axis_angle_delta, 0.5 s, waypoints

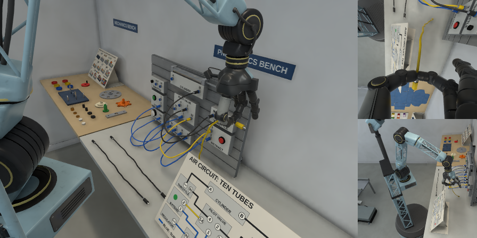R 422 -456 434, 3 -9 -100, 90 -43 7, 0, tips 0 -11 157, 30 94 176, 0 7 159, -30 95 176. Base. Camera -202 -471 769, 84 25 -49, 31 -95 5

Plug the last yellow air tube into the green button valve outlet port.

position: 1.3 12.0 9.0; rotation: -0.05 0.02 1.00 12.7; gripper: 0.0; thumb: 0.0 1.6 -1.1; index: 0.0 0.0 0.0; middle: 0.0 -2.4 -1.8
base: 0.0 0.0 -0.1
